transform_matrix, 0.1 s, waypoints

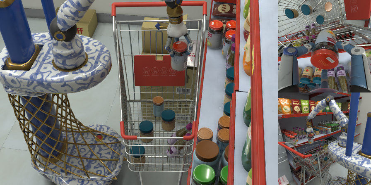R 532 125 470, 13 -11 -99, 71 70 1, 63, tips 0 -38 146, 36 21 146, -35 19 146. Base. Camera 669 -1261 1593, -17 69 -70, 98 19 -5
matrix: -0.690 0.712 0.126 0.532 0.704 0.702 -0.108 0.125 -0.166 0.014 -0.986 0.470; gripper: 0.063; thumb: 0.000 -0.038 0.146; index: 0.036 0.021 0.146; middle: -0.035 0.019 0.146
base: 0.000 0.000 0.000

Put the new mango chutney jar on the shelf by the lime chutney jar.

matrix: -0.794 0.590 0.148 0.554 0.585 0.807 -0.079 0.133 -0.166 0.024 -0.986 0.487; gripper: 0.049; thumb: 0.000 -0.011 0.136; index: 0.000 0.002 0.131; middle: -0.001 -0.001 0.130
base: 0.000 0.000 0.001
